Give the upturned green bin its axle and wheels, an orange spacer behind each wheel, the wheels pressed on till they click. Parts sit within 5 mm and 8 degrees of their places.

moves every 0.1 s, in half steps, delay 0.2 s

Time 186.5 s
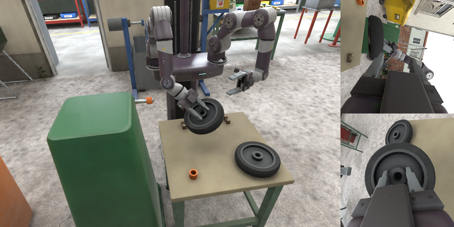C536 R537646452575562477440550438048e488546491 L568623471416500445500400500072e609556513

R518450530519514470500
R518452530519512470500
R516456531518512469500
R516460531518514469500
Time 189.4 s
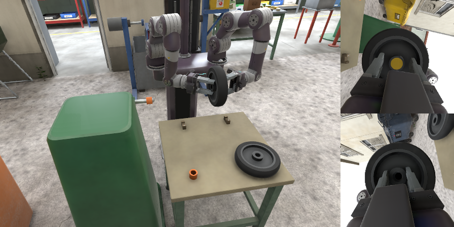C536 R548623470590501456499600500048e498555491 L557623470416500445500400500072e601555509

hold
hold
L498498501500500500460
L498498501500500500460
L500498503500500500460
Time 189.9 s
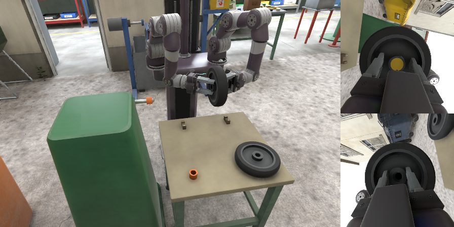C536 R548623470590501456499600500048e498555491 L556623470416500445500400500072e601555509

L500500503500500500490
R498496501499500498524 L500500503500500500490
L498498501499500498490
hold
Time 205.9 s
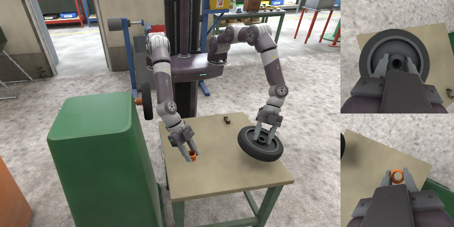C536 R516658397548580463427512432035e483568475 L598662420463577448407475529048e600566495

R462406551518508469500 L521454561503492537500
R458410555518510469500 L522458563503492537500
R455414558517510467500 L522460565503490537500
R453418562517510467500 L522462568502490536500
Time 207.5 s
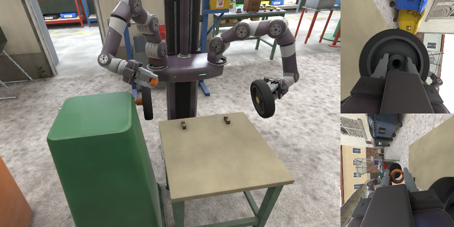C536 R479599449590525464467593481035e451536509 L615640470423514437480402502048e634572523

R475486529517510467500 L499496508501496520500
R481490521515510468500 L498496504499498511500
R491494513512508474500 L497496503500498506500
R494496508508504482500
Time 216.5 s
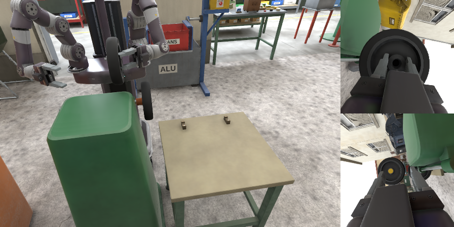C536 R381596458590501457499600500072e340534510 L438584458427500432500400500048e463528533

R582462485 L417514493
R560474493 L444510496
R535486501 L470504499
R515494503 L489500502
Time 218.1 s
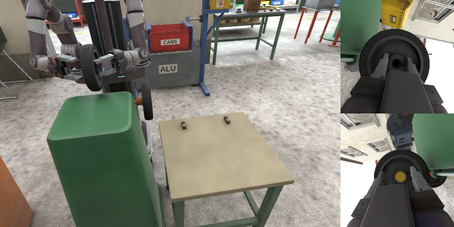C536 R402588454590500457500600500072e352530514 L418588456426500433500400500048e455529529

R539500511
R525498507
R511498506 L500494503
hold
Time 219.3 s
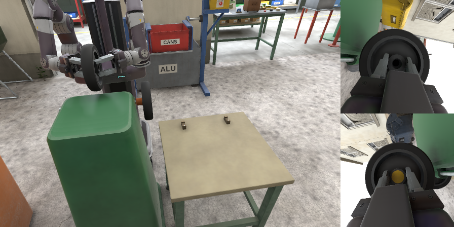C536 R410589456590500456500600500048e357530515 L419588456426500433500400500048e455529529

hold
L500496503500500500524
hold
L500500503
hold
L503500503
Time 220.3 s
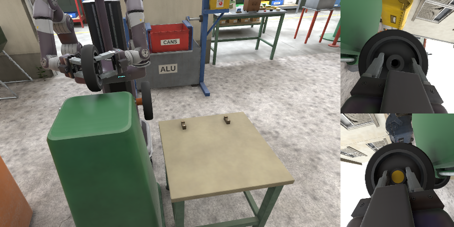C536 R410589456590501456499600500048e356530515 L420588456426500433500400500072e457529529

R430496492 L590498515
R406496489 L599498517498502501500
R396496487 L602500520498504501500
R395496488 L603500522500504500500
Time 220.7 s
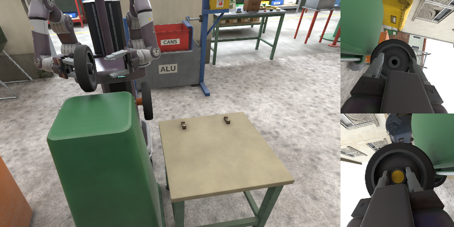C536 R398589455590501457499600500048e349530513 L438588459425500434500400500072e467530530

R393500489 L603504525500504500500
R394506491 L602508526500504500500
R397514494 L597520527500506500500
R401526496 L591534529500506500500
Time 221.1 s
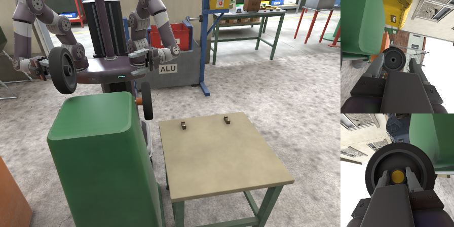C536 R374590452590501457499600500048e336534511 L461589464423500436500400500072e480534530

R411544498 L577554528500506500500
R425564502 L559572526500506500500
R446580505 L535590520500506500500
R463592506 L516600515500506500500
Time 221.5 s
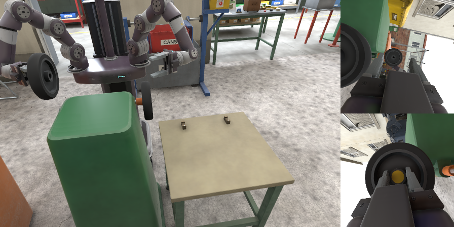C536 R356596451590500457499600500048e326540507 L478596469420500440500400500072e491542529

R478602506 L501604510500506500500
R490604506 L492604507500504500500
R498602507 L488600505500502500500
R501594507 L485592505500502497500
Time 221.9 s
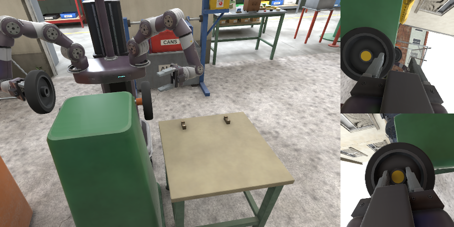C536 R346620452590500457500600499048e311561498 L482621472417500444500400500072e505563522

R502570506 L489568502500502497500
R503544503 L493540501
R503518503 L497516503
hold
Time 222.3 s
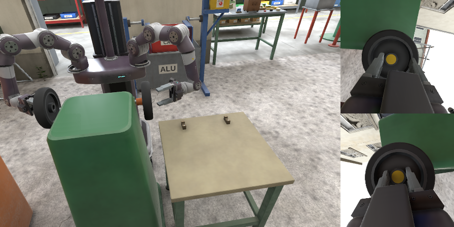C536 R346638453590500456500600500048e307575494 L480639472416500445500400500072e509575518

hold
L501498502
hold
hold
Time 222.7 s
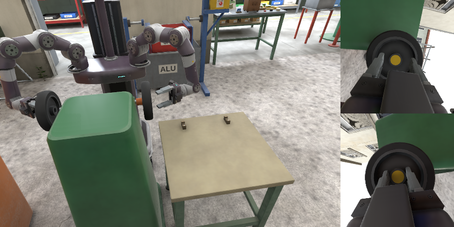C536 R346640453590501456499600500048e307575494 L480640472416500445499400500072e509576518

hold
L490498498
L478500496
L465500493
L459500493
R500496503 L466500495
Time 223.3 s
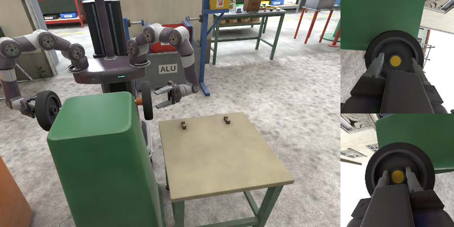C536 R346640453590501456499600500048e307575494 L476640471416500445499400500072e507575516

L479498497500500500460
R503494503 L490498501500500500460
R507494502 L497498503500500500460
R514496504499498498500
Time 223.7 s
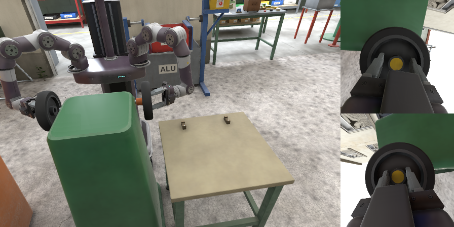C536 R346640453590500456500600500048e307575494 L470640469416501445499400500072e504574514

R521496506499496498500
R526494506 L503498503498500501460
R531494508 L501498502498500501490
R536494508 L498498501500500500490
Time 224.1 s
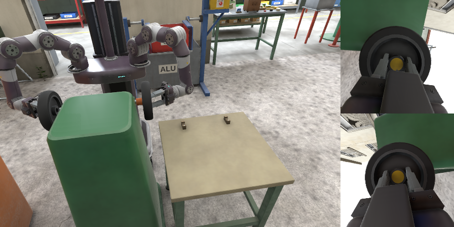C536 R349640453591500458499600500048e309575492 L470640469416501445499400500048e504574514

R536494508 L494498502500500500490
R536498508 L486498499
R528498508 L480498499
R522498507 L476498500
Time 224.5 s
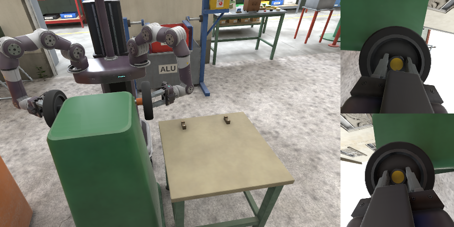C536 R357640454590500457500600499048e313574491 L469640469416500445499400500048e504574514

R519498507 L476498500
R524498506 L472498498501502502500
R525500507 L472498498
R522500507502496499500
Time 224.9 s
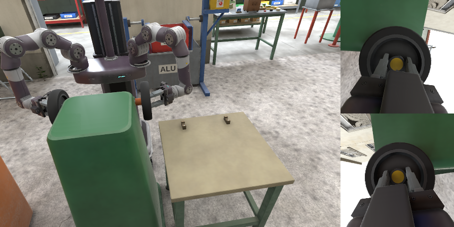C536 R359640454590500456500600499048e314573490 L468640469417500444499400501048e503574514

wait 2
R514500507 L477498498
R510500505 L483498499
R501500504 L491498502
R494500502 L500498503
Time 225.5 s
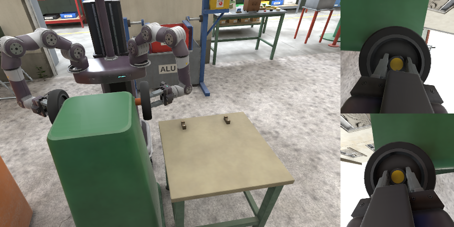C536 R360640455590500456500600500048e314573490 L468640469417500444500400501048e503574513

R490500501 L503498503
R489498502
L504498502
hold
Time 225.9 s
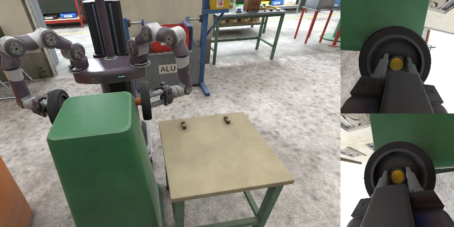C536 R360640455591500458500600500048e314573490 L468640469416500445500400500048e503574513

hold
L503498503
R491498502 L500498503
R494498502
R494498502499500498532 L498498501500500500532
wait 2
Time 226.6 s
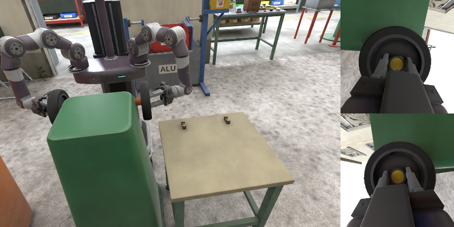C536 R360640455591500458500600500048e314573490 L468640469416500445500400500048e503574513

hold
R498500501 L500500503
R487500500 L511500504
R474498501 L525498507
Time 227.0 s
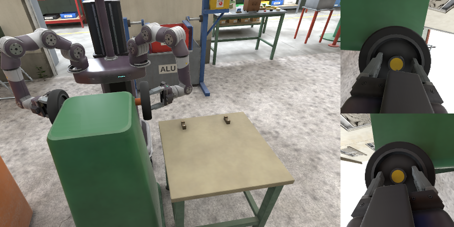C536 R359640455591500458500600500080e314574490 L468640469416500445500400500080e503574513

R461498513 L534498524
R453498528 L535498541
R458498549 L523496560
R470498563 L508496570
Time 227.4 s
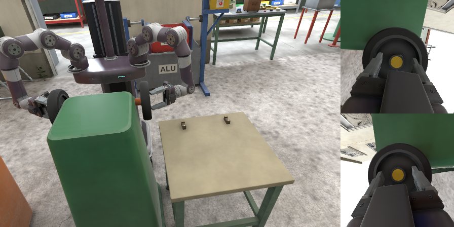C536 R352640456591499458500600500080e308574494 L474640473416500445500400500080e508575518

R482498553 L500498555
R492500531 L499498530
R499500511 L498500513
R501500504
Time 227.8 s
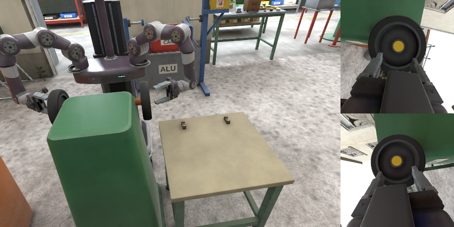C536 R347640467591499458501600499080e303574501 L476640485417500445500400500080e511574525

hold
hold
hold
hold
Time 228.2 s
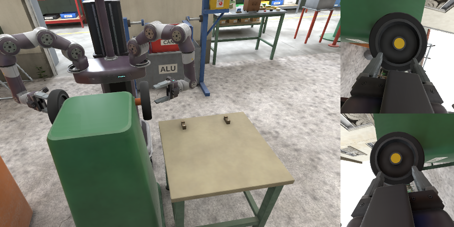C536 R347640468591499458500600500080e303574501 L476640485416500445500400500080e511574525

hold
hold
hold
hold
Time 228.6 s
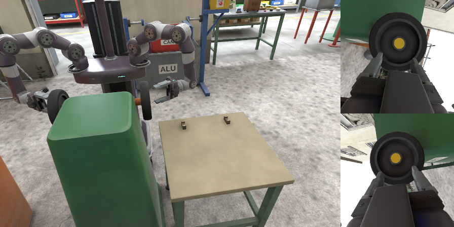C536 R347640468591499458500600500080e303574501 L476640485416500445500400500080e511574525

hold
hold
hold
hold
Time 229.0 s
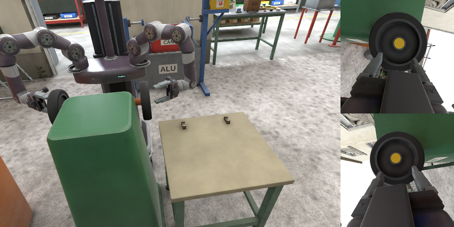C536 R347640468591499458500600500080e303574501 L476640485416500445500400500080e511574525

done
